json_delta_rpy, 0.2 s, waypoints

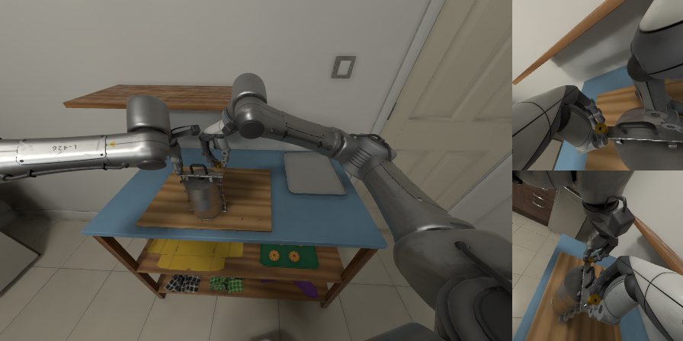R 594 -8 243, 1 0 -100, 63 77 1, 18, tips 15 29 134, 26 63 135, 7 65 135, -11 47 60. L 637 122 215, 0 1 -100, -98 -22 -1, 18, tips 15 -31 135, 26 -66 135, 7 -65 135, -11 -46 60. Base. Head -14 38. Camera 140 -21 554, 76 -19 -62, -24 -97 0

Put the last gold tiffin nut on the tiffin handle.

{"right": {"position": {"x": 1.6, "y": 1.0, "z": -12.2}, "rotation": {"roll": -0.9, "pitch": -3.3, "yaw": 0.0}, "grip": 0.03, "thumb": {"thumb_x": 0.0, "thumb_y": 10.5, "thumb_z": -2.0}, "index": {"index_x": -1.0, "index_y": -4.8, "index_z": -1.7}, "middle": {"middle_x": -0.5, "middle_y": -5.1, "middle_z": -2.1}, "ring": {"ring_x": 0.0, "ring_y": 0.1, "ring_z": 0.0}}, "left": {"position": {"x": -0.1, "y": 0.4, "z": 0.2}, "grip": 0.03, "thumb": {"thumb_x": 0.1, "thumb_y": -9.6, "thumb_z": -2.5}, "index": {"index_x": -0.6, "index_y": 3.3, "index_z": -1.2}, "middle": {"middle_x": -0.5, "middle_y": 5.9, "middle_z": -1.7}, "ring": {"ring_x": 0.0, "ring_y": 0.6, "ring_z": 0.6}}}
